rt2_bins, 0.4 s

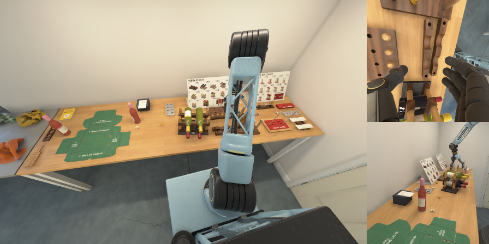R 598 -343 165, -30 3 -95, -95 7 30, 87, tips 0 -62 176, 30 49 178, 0 48 178, -30 50 178. Base. Camera 14 186 921, 61 -14 -78, -23 -97 0

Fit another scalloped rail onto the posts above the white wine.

0 126 123 107 128 130 124 162 128 136 128 128 117 128 128 117 128 128 117 128 128 128 128
